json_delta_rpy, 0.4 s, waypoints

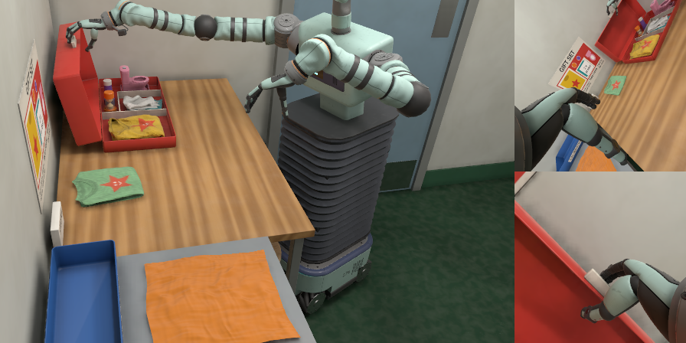R 758 -564 1066, 46 -20 -86, 79 -35 50, 50, tips 13 8 105, 18 71 105, 3 71 105. L 586 224 1102, 11 0 -99, -70 71 -8, 81, tips 12 11 103, 18 -89 104, 4 -89 106. Base. Camera 1388 1075 1671, -57 -62 -55, -76 64 7

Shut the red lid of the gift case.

{"right": {"position": {"x": -10.8, "y": 5.4, "z": 2.4}, "rotation": {"roll": 0.4, "pitch": 0.9, "yaw": 0.0}, "thumb": {"thumb_x": 0.1, "thumb_y": -0.3, "thumb_z": 0.0}, "index": {"index_x": 0.0, "index_y": -0.7, "index_z": 0.0}, "middle": {"middle_x": 0.0, "middle_y": 0.4, "middle_z": 0.0}}, "left": {"position": {"x": -0.1, "y": 0.0, "z": 0.1}, "rotation": {"roll": -0.1, "pitch": 0.0, "yaw": 0.0}, "thumb": {"thumb_x": 0.1, "thumb_y": -0.5, "thumb_z": 0.5}, "index": {"index_x": 0.3, "index_y": 0.6, "index_z": 0.3}, "middle": {"middle_x": 0.0, "middle_y": -0.1, "middle_z": -0.1}}, "base": {"forward": 0.0, "left": 0.1, "turn_left": 0.0}}
